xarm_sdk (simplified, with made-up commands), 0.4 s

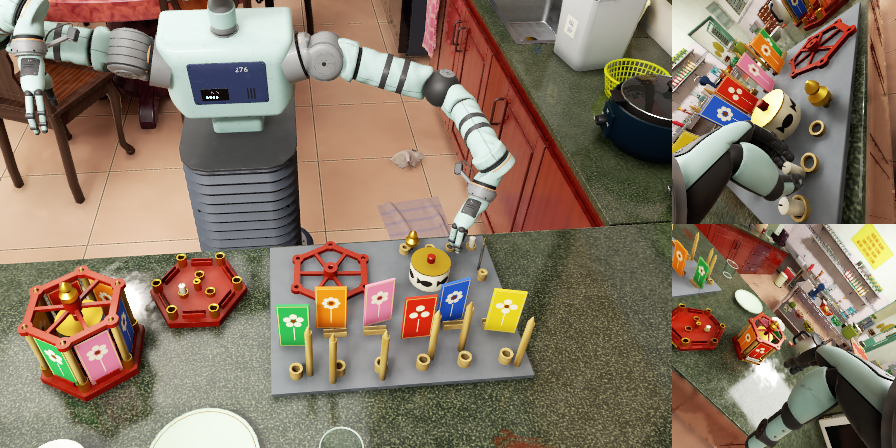R 387 -339 354, 0 0 -100, 100 0 0, 81, tips 13 -10 103, 18 89 104, 3 90 105. L 501 521 41, 0 0 -100, -80 60 0, 16, tips 13 -25 104, 19 -53 104, 3 -54 104. Base. Camera 1485 156 1036, -73 6 -68, 8 100 0
right.set_servo_cartesian([386.5, -338.5, 354.3, -179.9, 0.2, 90.1])
right.set_gripper_position(850)
right.move_thumb(12.6, -10.3, 103.3)
right.move_index(17.8, 89.0, 104.3)
right.move_middle(3.4, 89.6, 105.3)
left.set_servo_cartesian([500.7, 520.5, 41.5, -180.0, -0.1, -126.8])
left.set_gripper_position(167)
left.move_thumb(13.0, -25.2, 103.8)
left.move_index(18.6, -53.1, 104.0)
left.move_middle(3.4, -54.2, 104.0)
base.move(0.0, 0.0, 0.0)

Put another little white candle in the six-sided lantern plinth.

right.set_servo_cartesian([386.6, -338.4, 354.3, -179.9, 0.2, 90.1])
left.set_servo_cartesian([500.4, 520.5, 41.3, -180.0, -0.1, -126.8])
left.set_gripper_position(0)
left.move_thumb(14.2, -32.2, 102.4)
left.move_index(18.6, -47.0, 101.5)
left.move_middle(3.3, -47.9, 101.0)
